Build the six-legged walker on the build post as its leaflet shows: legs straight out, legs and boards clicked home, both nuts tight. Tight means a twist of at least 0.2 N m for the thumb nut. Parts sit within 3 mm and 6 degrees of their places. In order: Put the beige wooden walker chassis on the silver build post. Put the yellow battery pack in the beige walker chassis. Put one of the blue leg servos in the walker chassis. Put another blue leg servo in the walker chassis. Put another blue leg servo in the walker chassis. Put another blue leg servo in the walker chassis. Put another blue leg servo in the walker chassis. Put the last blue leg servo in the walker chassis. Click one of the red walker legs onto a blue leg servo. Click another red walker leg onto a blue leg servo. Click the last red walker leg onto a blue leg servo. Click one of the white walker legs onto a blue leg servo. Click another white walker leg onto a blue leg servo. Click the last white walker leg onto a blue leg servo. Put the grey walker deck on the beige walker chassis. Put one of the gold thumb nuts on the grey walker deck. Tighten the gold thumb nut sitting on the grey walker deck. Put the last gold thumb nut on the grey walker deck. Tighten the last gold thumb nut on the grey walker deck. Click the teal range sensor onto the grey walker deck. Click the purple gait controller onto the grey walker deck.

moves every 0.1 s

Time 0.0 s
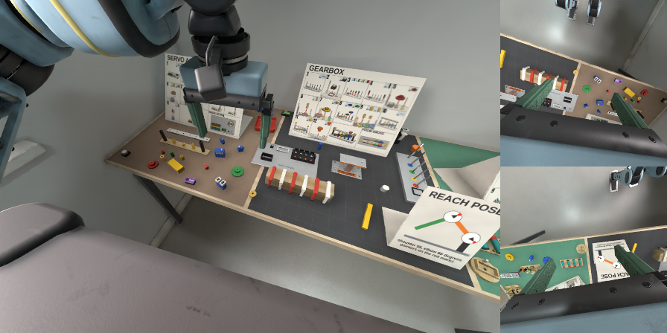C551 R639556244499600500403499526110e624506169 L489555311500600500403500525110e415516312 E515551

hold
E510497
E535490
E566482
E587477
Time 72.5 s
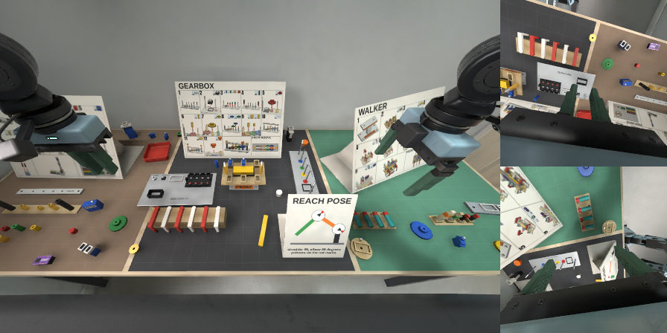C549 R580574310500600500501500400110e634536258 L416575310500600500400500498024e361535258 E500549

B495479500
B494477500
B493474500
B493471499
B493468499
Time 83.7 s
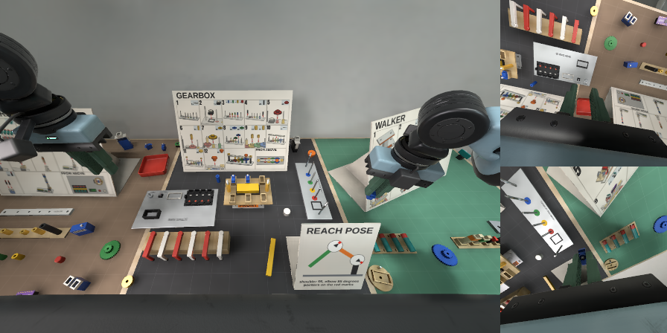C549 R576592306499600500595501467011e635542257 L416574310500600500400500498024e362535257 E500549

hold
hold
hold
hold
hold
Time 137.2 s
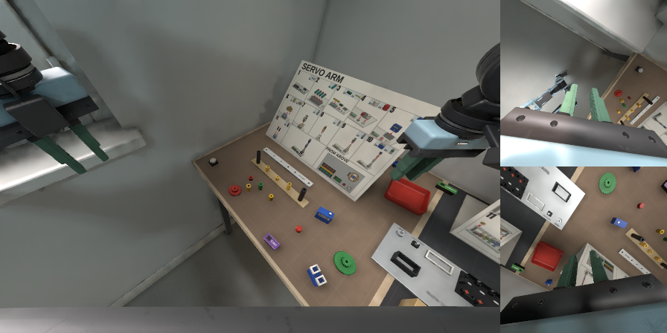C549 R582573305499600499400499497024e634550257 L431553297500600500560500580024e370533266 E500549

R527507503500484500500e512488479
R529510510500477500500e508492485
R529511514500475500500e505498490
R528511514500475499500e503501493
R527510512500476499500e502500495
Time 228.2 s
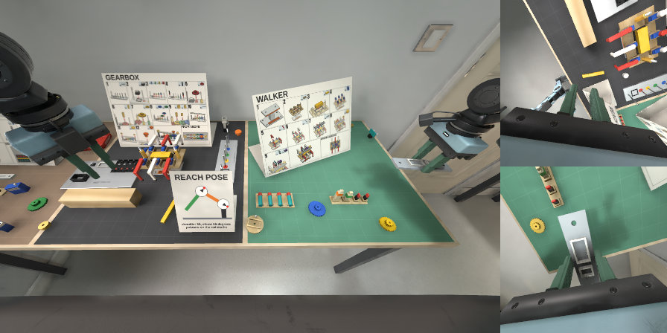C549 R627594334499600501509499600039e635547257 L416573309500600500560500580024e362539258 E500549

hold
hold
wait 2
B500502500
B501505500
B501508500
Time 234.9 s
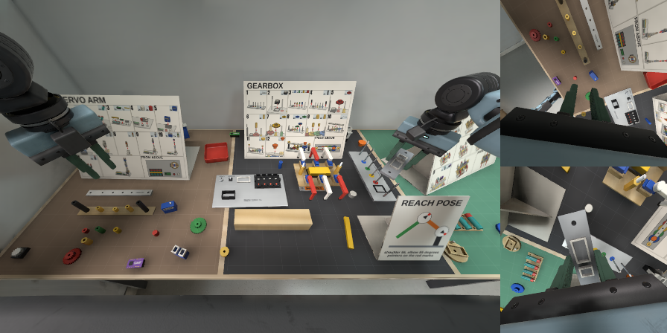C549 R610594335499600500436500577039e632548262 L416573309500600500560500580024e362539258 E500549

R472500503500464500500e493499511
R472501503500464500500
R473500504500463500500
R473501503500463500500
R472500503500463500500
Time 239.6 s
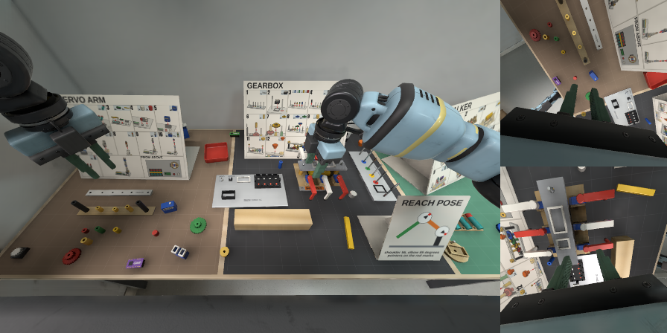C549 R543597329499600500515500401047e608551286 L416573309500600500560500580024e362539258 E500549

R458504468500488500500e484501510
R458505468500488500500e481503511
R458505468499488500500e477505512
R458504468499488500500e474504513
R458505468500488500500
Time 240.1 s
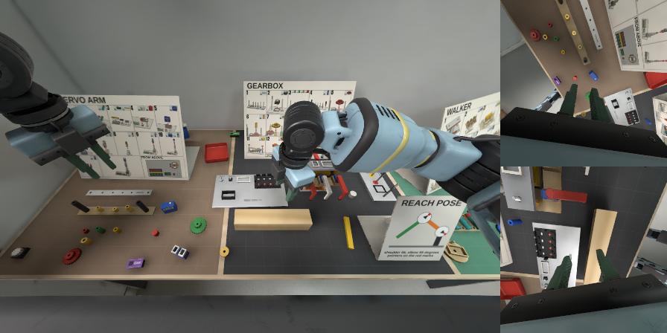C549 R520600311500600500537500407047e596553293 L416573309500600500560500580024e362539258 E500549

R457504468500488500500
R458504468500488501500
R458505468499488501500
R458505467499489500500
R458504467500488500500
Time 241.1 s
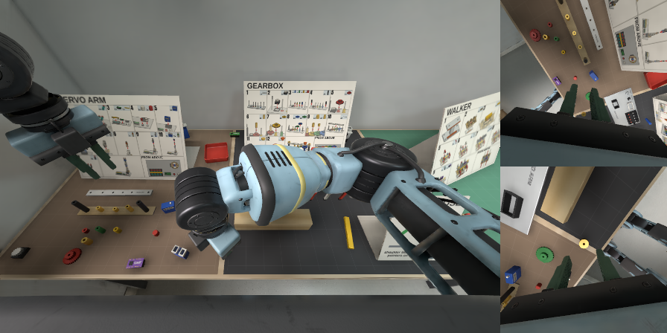C549 R480609281501600500570500429047e555559299 L416573309500600500560500580024e363539258 E500549

R495515496
R500510499
hold
hold
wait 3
R500499501
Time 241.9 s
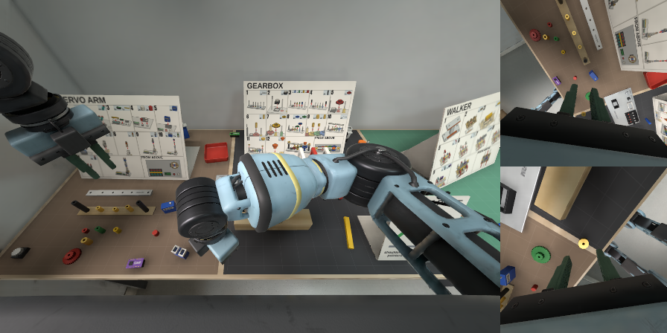C549 R479613280500600500571500429047e554562299 L416573309500600500560500580024e362539258 E500549

hold
hold
hold
R501505500500500500491
R501512500
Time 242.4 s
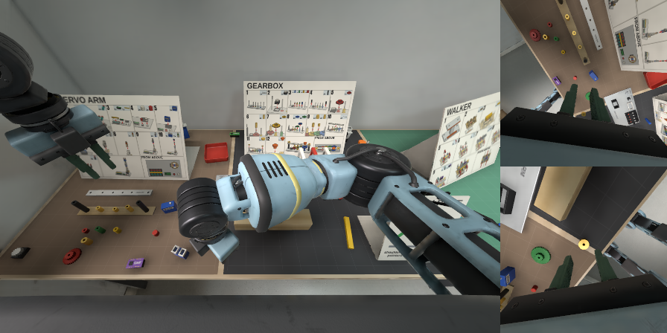C549 R480614280500600500571500429038e554562299 L416573309500600500560500580024e362539258 E500549

R501520500
R502526501500501499500
R502527501
R502524501
R501517501
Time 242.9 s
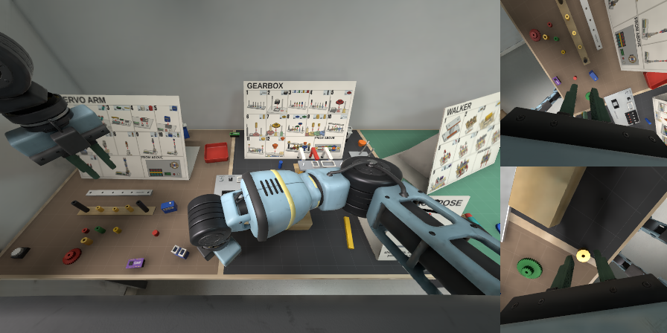C549 R480626281501600500570500429038e555568297 L416573309500600500560500580024e362539258 E500549

R501510500
R500504499
hold
R500500500
hold
R500500500500500500477
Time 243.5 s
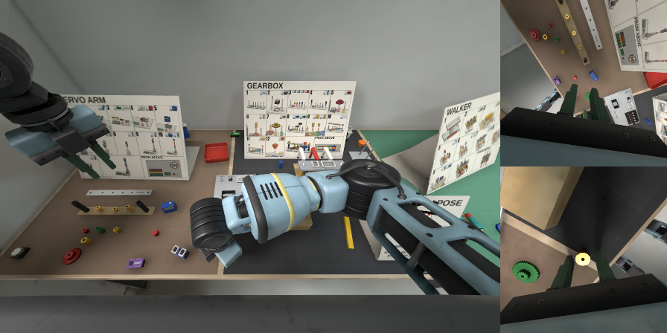C549 R481629281500600500570500429038e556570296 L416573309500600500560500580024e362539258 E500549

hold
hold
hold
R500499500
R500496500
R500491500
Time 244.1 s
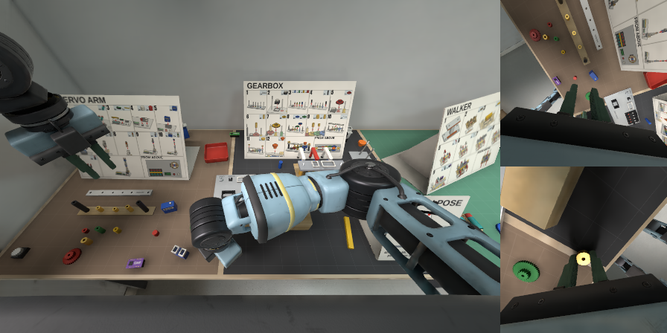C549 R480628280500600500570500429023e555570296 L416573309500600500560500580024e362539258 E500549

R500480501
R500469501
R500460500e499477506
R501456501499499500500e500474507
R507460508499495500500
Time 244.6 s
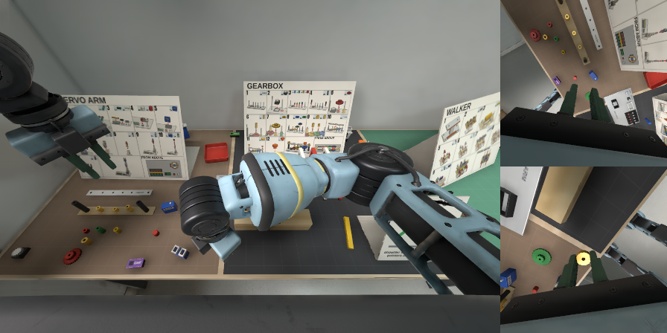C549 R481611281500600500570500429023e555560299 L416573309500600500560500580024e362539258 E500549

R515469515500491500500
R525480524500486500500
R532490530500482499500
R535494534500480499500
R536495535500480500500
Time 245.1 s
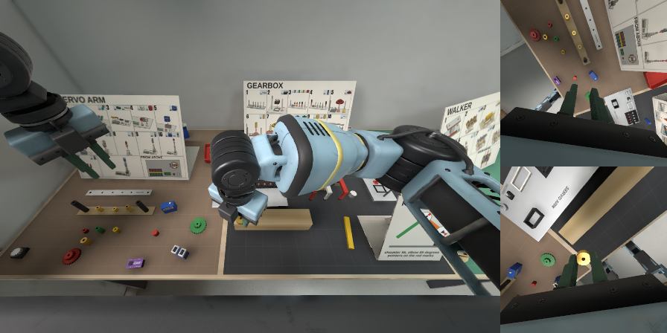C549 R495600294500600500588500452023e571553300 L416573309500600500560500580024e362539258 E500549

R536495535500480500500
R536495535501479500500
R536495535501479500500
R536495535500479500500
R537495535500479499500
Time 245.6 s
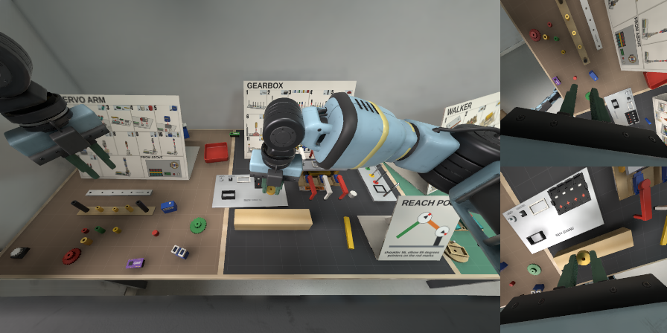C549 R515597314499600500599501489023e589550296 L416573309500600500560500580024e362539258 E500549

R537495535500479499500
R536495535500479500500
R536495535501479500500
R534496533501480500500e513492494
R531496530500482500500
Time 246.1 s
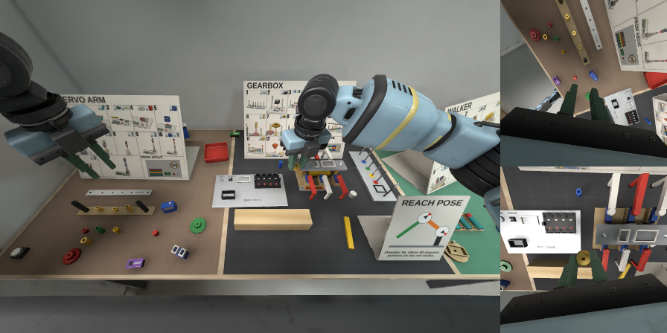C549 R534595333499600500596501528023e599547292 L416573309500600500560500580024e362539258 E500549

R524497523500487500500
R515498514501491500500
R507498507
hold
hold
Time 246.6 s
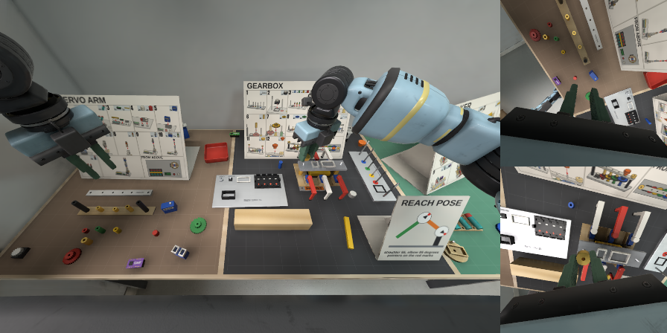C549 R542594340499600501591501542023e602546291 L416573309500600500560500580024e362539258 E500549

hold
hold
R500502499
R500505499
R501508499
R501510499
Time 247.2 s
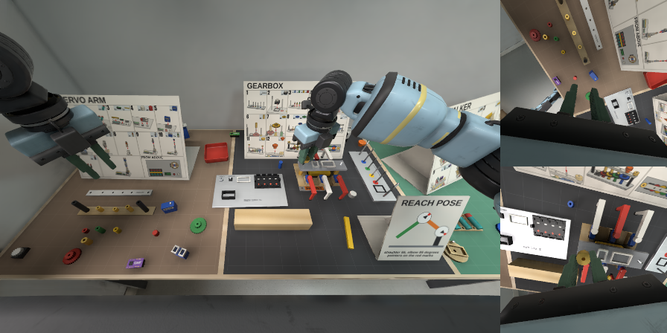C549 R542596340499600501591501542023e602547291 L416573309500600500560500580024e362539258 E500549

R500510500
R500509500
R500507500
R500504500
R500502499
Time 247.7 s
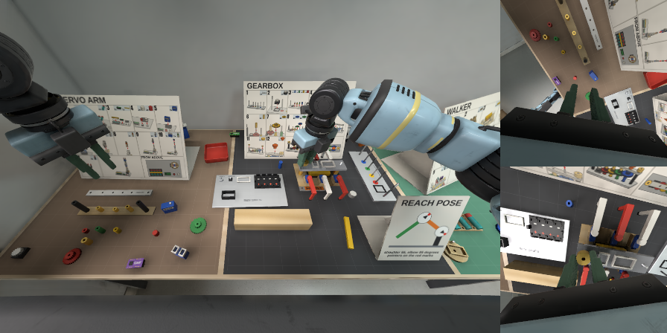C549 R542600340499600501591501542023e602549290 L416573309500600500560500580024e362539258 E500549

hold
hold
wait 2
R500502499499503499500
R500502499499521500500
R500502499500541500500e500501500
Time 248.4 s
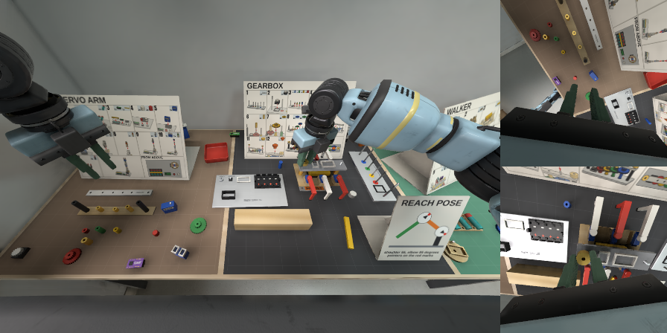C549 R542600340499600501596501529023e602550290 L416573309500600500560500580024e362539258 E500549

R500502499500550500500
R500502499500551501500
R500502499499551501500e500501500
R500502499499552501500
R500502499499552501500
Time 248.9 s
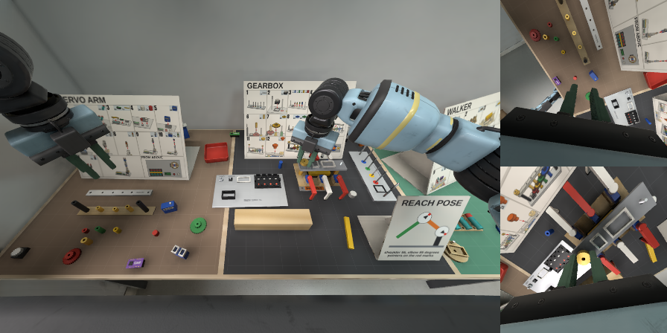C549 R542600340499600501585501447023e602550291 L416573309500600500560500580024e362539258 E500549

R500502499500551501500
R500502499500551501500e500502500
R501502499499552501500
R501502499499552501500
R501502499499552501500
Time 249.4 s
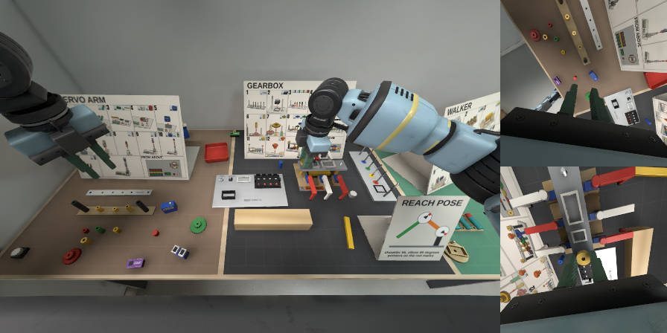C549 R542600340499600501494501400023e601551290 L416573309500600500560500580024e363539258 E500549

R501502499499552501500e501501499
R501502499499551501500
R501502498499551501500
R501502498499552501500
R500502498499552501500e499504500
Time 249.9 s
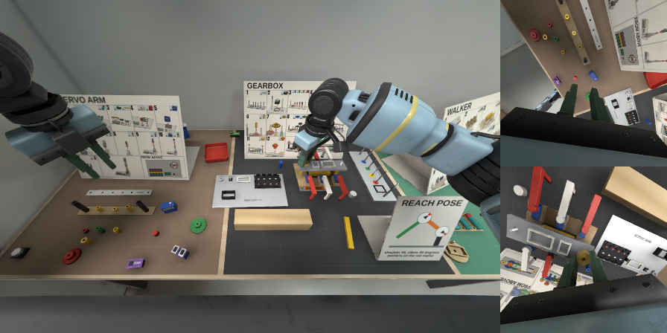C549 R542600340499600501414500449023e601553290 L416573309500600500560500580024e362539258 E500549

R500502498499552501500
R500502498499551501500
R500502498499551501500e500502500
R500502498499552501500
R500501498499552501500
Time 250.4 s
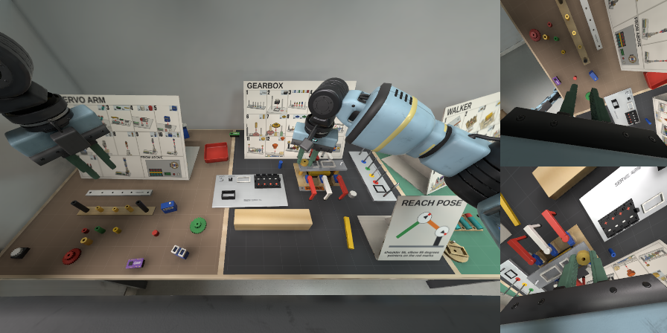C549 R542600340499600501409499542023e601554290 L416573309500600500560500580024e362539258 E500549

R499501498499551501500
R499501498499551501500e499503500
R499501498499552501500
R499501498500552501500
R499501499500551501500
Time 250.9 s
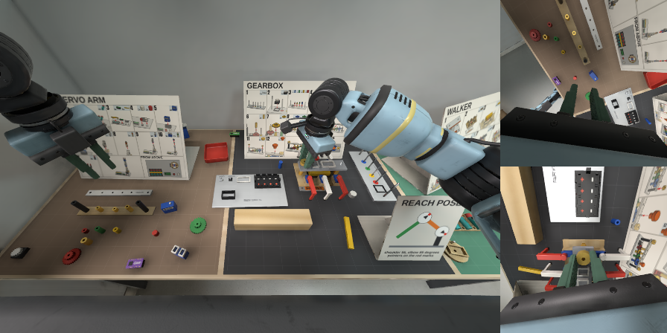C549 R542600340500600501484499599023e600557290 L416573309500600500560500580024e362539258 E500549

R499501499499547501500e499503500
R499501499499530501500
hold
R499501499500502500500
hold
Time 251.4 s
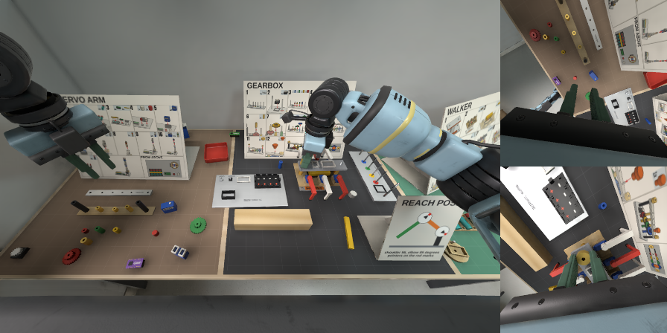C549 R542600340499600501530499596023e600557290 L416573309500600500560500580024e362539258 E500549

hold
R499501499500500500514
R499501499500500500510
hold
hold
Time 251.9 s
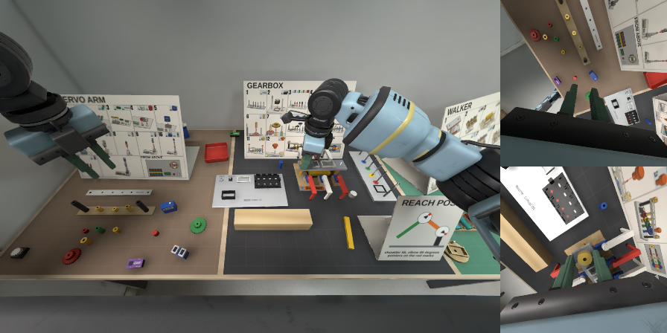C549 R542600340500600501530499595033e600558290 L416573309500600500560500580024e362539258 E500549

R500500500500496501500
R500500500500477500500
R500500500500457499500
R500500500500448499500
R500500500500447500500e502493500
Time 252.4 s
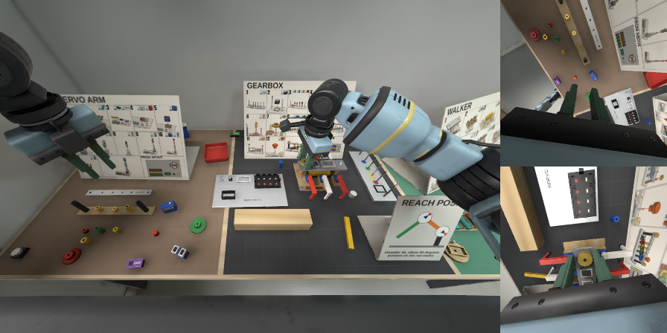C549 R542600340499600501476499597033e600557290 L416573309500600500560500580024e362539258 E500549

R500500501500447500500
R501500501500447499500
R500501500499446499500
R500499500500446499500
R500499500500447500500e502494500
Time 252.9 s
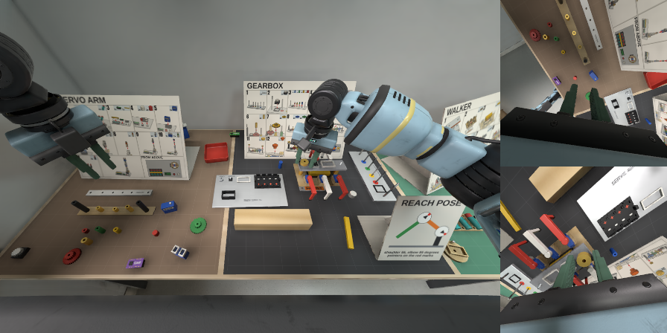C549 R542600340499600500408499539033e601555290 L416573309500600500560500580024e362539258 E500549

R500500500500447500500
R501500500500446499500
R500500500500446499500
R500500500500447499500e501495500
R500500500500447499500
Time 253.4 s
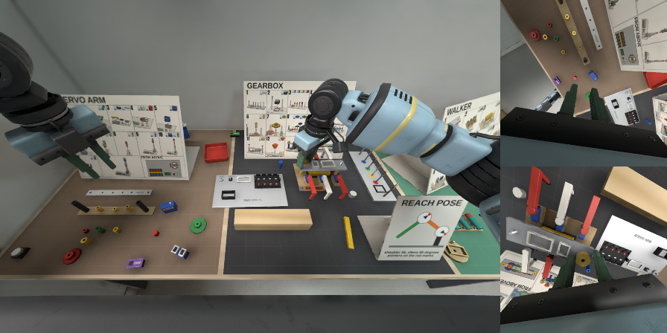C549 R542600340499600501419500442033e601553290 L416573309500600500560500580024e362539258 E500549

R500500500500446500500
R500501500500446500500
R500500500500447499500e501496500
R500500500500447499500
R500500500500446499500
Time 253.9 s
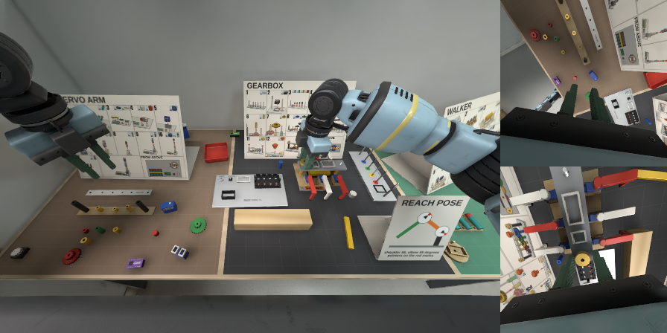C549 R542600340499600500517501401033e601551290 L416573309500600500560500580024e362539258 E500549

R500500500500446500500
R500500500500447500500e501495500
R500500500500447499500
R500499500501446499500
R500500500500446500500
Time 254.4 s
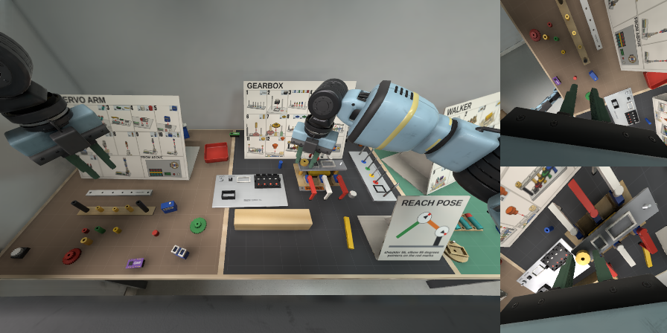C549 R542600340499600500589501454033e602550291 L416573309500600500560500580024e362539258 E500549

R500500500500447500500
R500500500500450499500e500496500
R500500500500469499500
R500500500500490500500
hold
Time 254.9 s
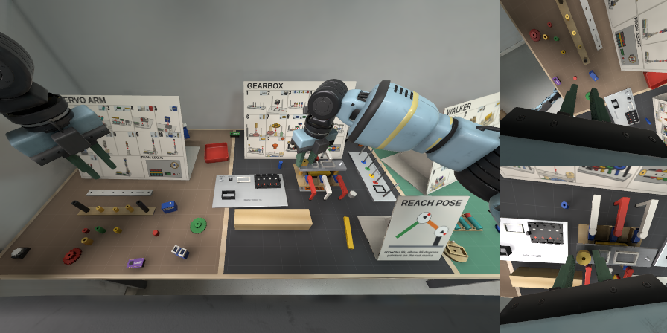C549 R542600340499600501595500531033e602549291 L416573309500600500560500580024e362539258 E500549

hold
R500500500500500500480
hold
hold
hold
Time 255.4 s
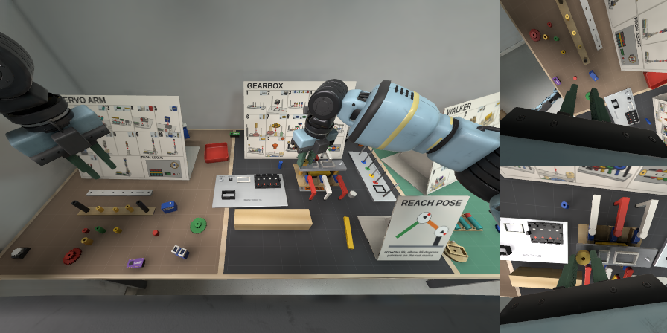C549 R542600340499600501595501531024e602549291 L416573309500600500560500580024e362539258 E500549

R500500500500504500500
R500500500500523500500
R500500500500543500500
R500500500500552501500e500500500
R500500500500553501500
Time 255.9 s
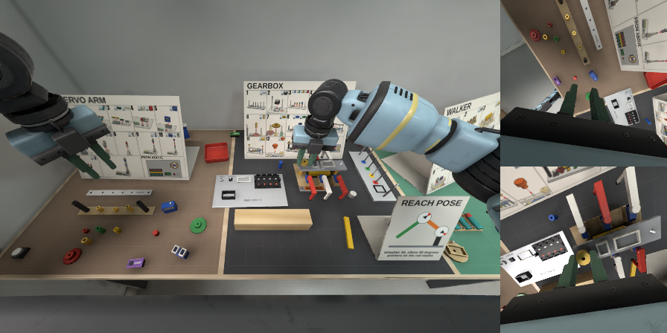C549 R542600340499600501597501477024e602550291 L416573309500600500560500580024e362539258 E500549

R500500500500553501500
R500500500500554500500
R500500500500554500500e500501500
R501500500500553501500
R501500499500553501500
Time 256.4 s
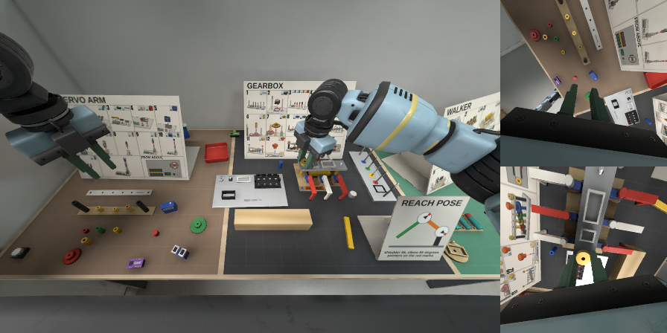C549 R542600340499600501532501405024e601551290 L416573309500600500560500580024e362539258 E500549

R501500499500554500500e500501500
R501500499499554500500
R501500499499554501500
R501500499499554501500e500502500
R501500498499553501500
